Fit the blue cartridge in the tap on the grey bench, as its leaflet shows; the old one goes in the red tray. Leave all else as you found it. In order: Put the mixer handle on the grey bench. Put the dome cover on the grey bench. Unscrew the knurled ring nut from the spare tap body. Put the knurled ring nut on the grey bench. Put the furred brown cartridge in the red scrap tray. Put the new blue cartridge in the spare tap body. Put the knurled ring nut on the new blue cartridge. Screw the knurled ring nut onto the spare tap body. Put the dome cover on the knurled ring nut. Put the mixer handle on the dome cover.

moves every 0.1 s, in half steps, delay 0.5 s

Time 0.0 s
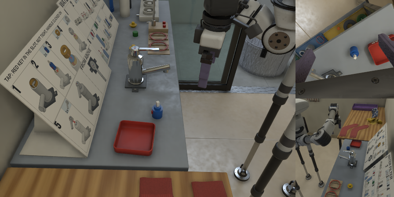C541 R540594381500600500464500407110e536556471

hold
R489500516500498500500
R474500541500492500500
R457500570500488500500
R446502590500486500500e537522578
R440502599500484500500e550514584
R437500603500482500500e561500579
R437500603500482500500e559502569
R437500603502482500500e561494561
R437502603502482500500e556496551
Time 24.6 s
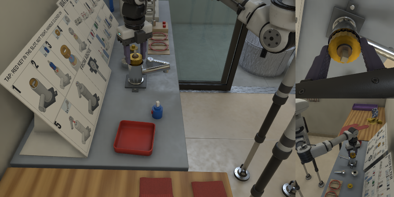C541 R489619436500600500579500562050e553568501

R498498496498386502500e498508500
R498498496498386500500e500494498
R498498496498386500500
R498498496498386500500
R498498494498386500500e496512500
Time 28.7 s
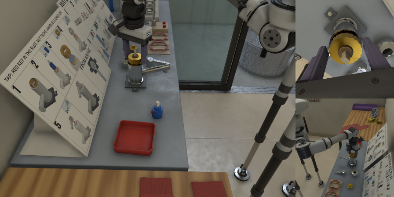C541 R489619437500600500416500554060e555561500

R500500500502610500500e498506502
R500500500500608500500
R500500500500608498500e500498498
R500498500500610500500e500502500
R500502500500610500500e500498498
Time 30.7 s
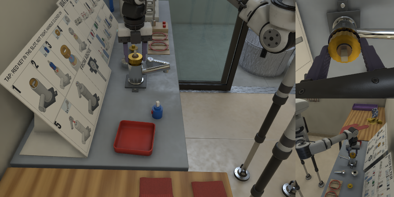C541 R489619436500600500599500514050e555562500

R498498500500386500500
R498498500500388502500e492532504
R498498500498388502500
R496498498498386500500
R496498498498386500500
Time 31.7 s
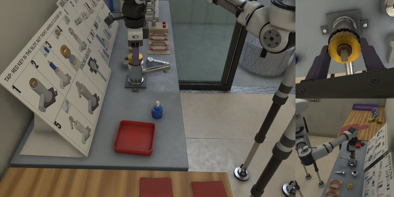C541 R490619437501600500483500599050e552573502

R500498494498386500500e496512500
R500498494498386500500e502492500
R500498494498386500500
R500498494498386500500
R502498494498386500500e498508500
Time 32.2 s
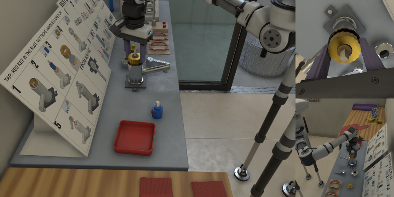C541 R489619437500600501408500538050e552574502

R502498494498386500500e504488500
R502498494498384498500
R502498494498384498500
R504498496498386500500
R504498496500410500500
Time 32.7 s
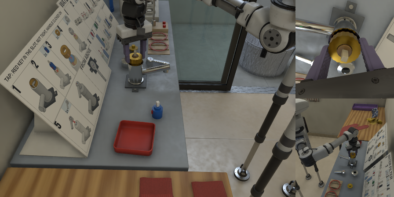C541 R489619437499600501418500443050e552575502

R504498496500454500500
R504498496500486498500
hold
hold
R504498498500500500510
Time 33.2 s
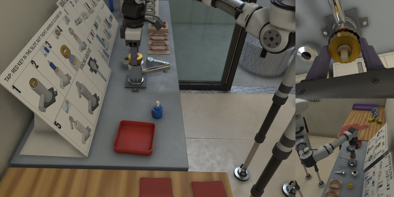C541 R489619437499600500505500400050e551577502

hold
hold
hold
hold
hold
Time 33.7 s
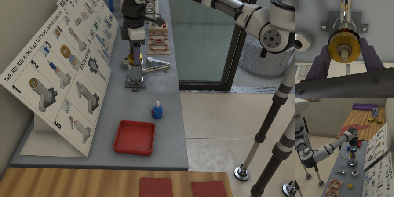C541 R489619437499600500526500403050e551578502

R500500500500524498500
R500500500500566498500
R500500500500596500500
R500500500500608500500
R500500500500610500500
R500500500500610500500
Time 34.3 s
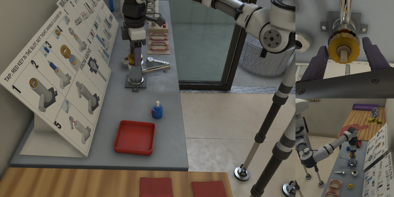C541 R489618436499600500526500403060e551578502

R500500500500608500500
R500500500500608500500
R500500500500610500500
R500500500500610500500
R500500500500610500500
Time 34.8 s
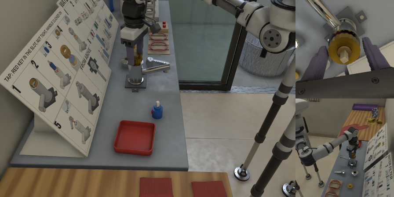C541 R489618436500600500460500409060e552573502

R500500500500608500500
R500500500500608500500
R500500500500608500500e504484496
R500500500500610500500e500500500
R500500500500610500500
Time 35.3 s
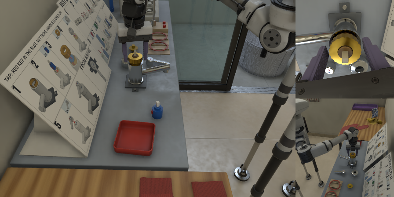C541 R489618436500600500400500491060e554567501

R500500500500610500500e502496500
R500500500500608500500e498508502
R500500500500608500500
R500500500500610500500e498504500
R502498500502610500500e498504500
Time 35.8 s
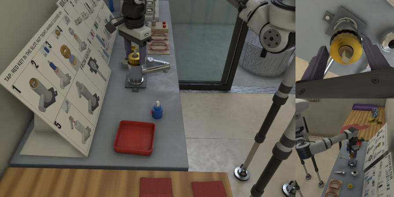C541 R489619436500600500436500577060e555562500

R500502498500608498500
R500500500500608500500e500496498
R500500500500610500500e500504502
R500500500500586500500
R500500500500546500500
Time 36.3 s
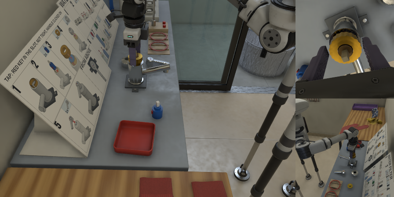C541 R489618437500600500528500596060e555562500

hold
R500500500
R498500500500498500478
hold
R500500500
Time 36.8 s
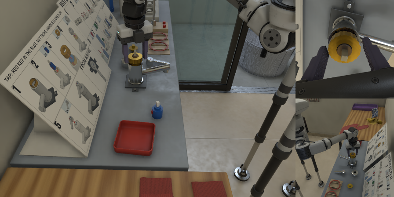C541 R489619436500600500593500536060e555562500

hold
hold
hold
hold
hold
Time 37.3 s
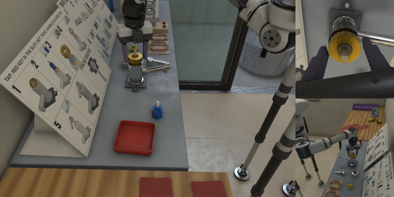C541 R489618436500600500595500531060e555561500

R500500500500476500500
R500500500500434500500
R500500500500400500500
R500500500500388500500
R498500500500386500500
R498500500500386500500
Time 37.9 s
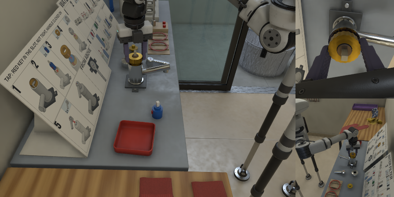C541 R489618436500600500595500531049e555561500

R498500498500386500500
R498500498500388500500
R496500498500386500500e490532502
R496500498500386500500
R496500496498386502500
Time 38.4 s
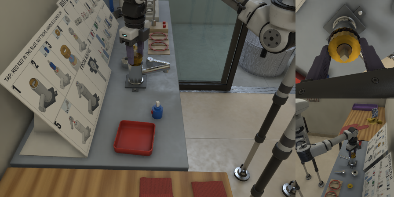C541 R489618437500600500553500585049e554567501

R498500496498386502500e498508500
R498500494498386500500e502488498
R498500494498386500500
R498500494498386500500
R500500494498386500500e498506500
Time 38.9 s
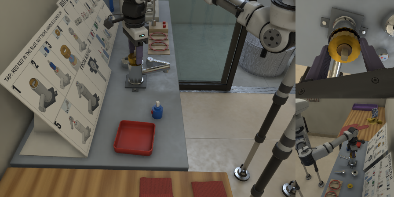C541 R490618437501600501448500585049e552574502

R500500492498386500500e502492500
R502500492498386500500e502494500
R502500492498384500500e496512500
R502500494498384500500e498508500
R504500494498386500500e502494500
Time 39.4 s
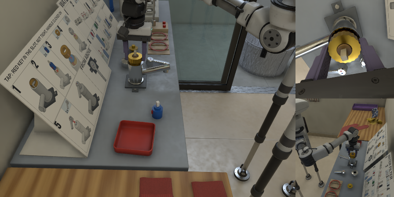C541 R489618437500600501400500502049e552575502

R504500494498386500500
R504500494500386498500
R504500496500386498500
R504498496500410500500
R504494498498452500500
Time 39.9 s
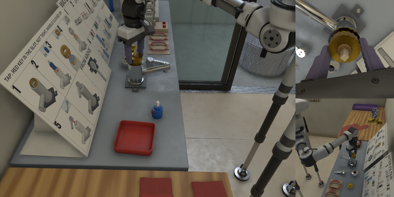C541 R489618437499600501445500416049e552575502

R504492498
hold
hold
hold
hold
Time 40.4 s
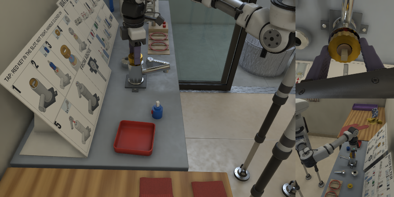C541 R489618436499600500537501407049e551577502

R502484500
R502470500
R500458500e504456492
R500456500e508442490
R500452500e508448490
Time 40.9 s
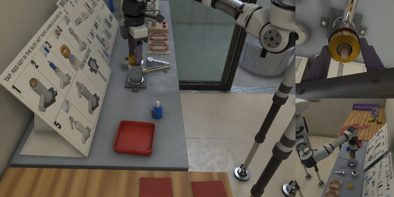C541 R489617436499600499542500409049e551577502

R498456496
R493472472500504500500
R486496445502510498500
R483532429502514498500
R481562425500514500500
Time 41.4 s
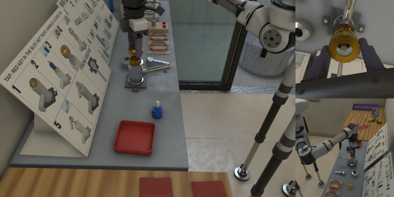C541 R489610436500600500542500409049e552570501

R483580427498514502500
R483586429498514502500
R485590435500514500500
R487592443500512500500
R490586458500512500500
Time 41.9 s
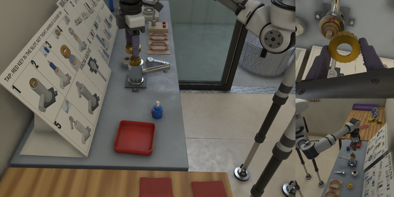C541 R487606427500600501537500407049e547565494

R493576472498510502500
R497554486
R500536494
R500524500500500500500
R502520500
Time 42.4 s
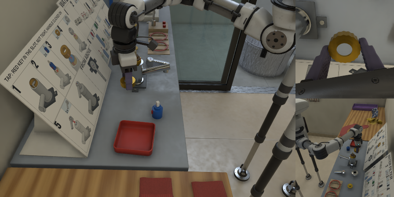C541 R483629410500600501525500403049e536574484

R500512500
R500504500
hold
hold
R500502500500500500519
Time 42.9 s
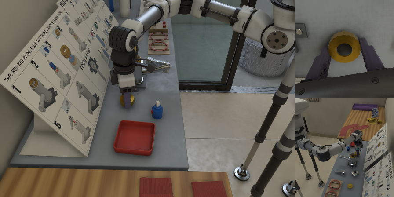C541 R482642406500600500521500402049e534581482

hold
hold
hold
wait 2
R500486500
R500460500
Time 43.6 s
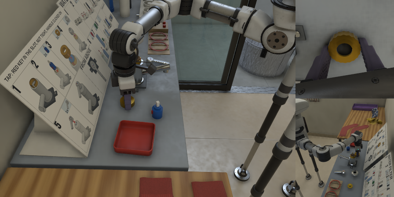C541 R482644406500600500521500402055e534581482

R500430504500504500500
R502410508500508500500
R503402516500512500468
R507400528500512500500
R510406544500512498500
R513416561500514498500
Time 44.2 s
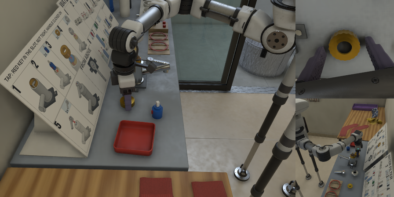C541 R482640406500600500521500402068e534580482

R519432577502514500500
R522448589502514500500
R522474591500512500500
R518504581500512500500
R513526559500508498500
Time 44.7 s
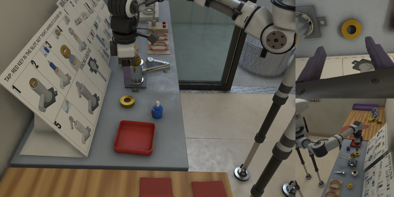C541 R483618410499600500513500401068e539568485

R507532528
R502532506
R500528498
R498520498
hold
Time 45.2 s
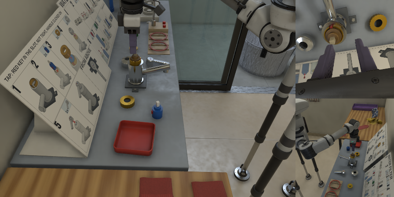C541 R488605431499600500501500400036e551564498

R500502500
hold
R500500500500500500464
R500500500
hold
